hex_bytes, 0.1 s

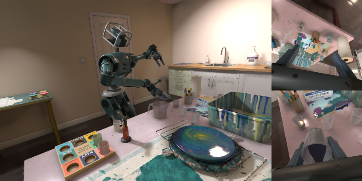R 205 372 1102, 69 66 29, 38 1 -93, 55. L 265 150 1512, 40 86 -31, 61 0 79, 87. Base. Camera 539, -2 26 96, 100 7 0

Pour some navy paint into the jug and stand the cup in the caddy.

80C7FD7F17F86CF7F38F3800800800800800800360800800800
